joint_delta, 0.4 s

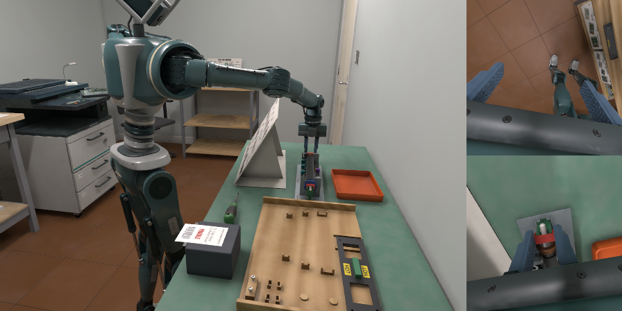R joints 82 35 -108 51 -81 69 -24, 584 -342 68, -1 -1 -100, 64 -77 0, 27. L joints -31 114 31 121 107 -78 42, 366 328 271, 0 0 -100, 0 -100 0, 110. Torso joints 511. Base. Camera -459 -1138 532, 58 73 -35, 78 -62 -1

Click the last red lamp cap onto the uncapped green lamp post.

R509507500515498505508473 L501499500501500499500500 B500500500
